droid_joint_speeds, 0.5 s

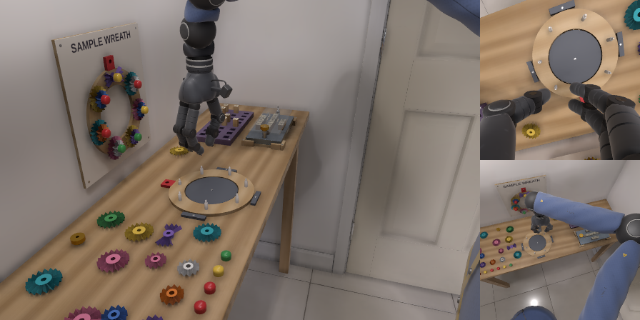R joints 120 26 -118 102 -70 22 77, 771 -103 107, 1 1 -100, 6 100 1, 29, tips 0 -27 177, 15 25 178, -15 25 178. Torso joints 508. Base. Camera 218 540 478, 51 -74 -45, -83 -56 0

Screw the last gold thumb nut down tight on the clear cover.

[-0.03, -0.35, 0.05, -0.18, 0.08, 0.07, -0.37, 0.80, 0.000, 0.000, 0.000, 0.000, 0.000, 0.000, 0.000, 0.000, 0.000, -0.001, 0.000, 0.000, 0.000]
